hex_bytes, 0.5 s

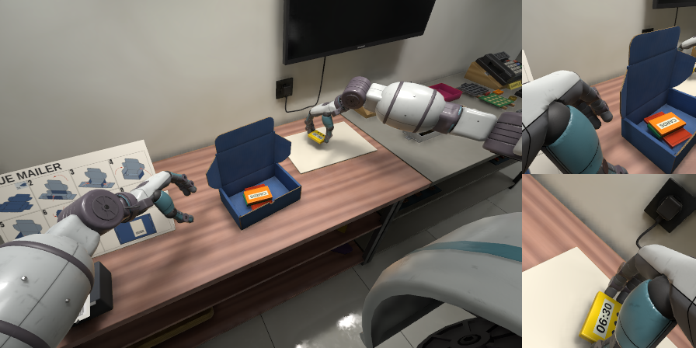R 219 632 896, 0 100 2, -63 -2 78, 67, tips 21 12 153, 30 98 154, 6 99 154. L -220 534 449, 48 85 21, 12 17 -98, 70, tips 22 -13 153, 30 -103 154, 6 -103 154. Base. Camera 697, -3 69 72, 100 4 0

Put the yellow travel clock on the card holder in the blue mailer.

BFC4B26647FF80D21B8FF8008008008008008008008008008008008008008008006A3800800800800800800800800800800800800
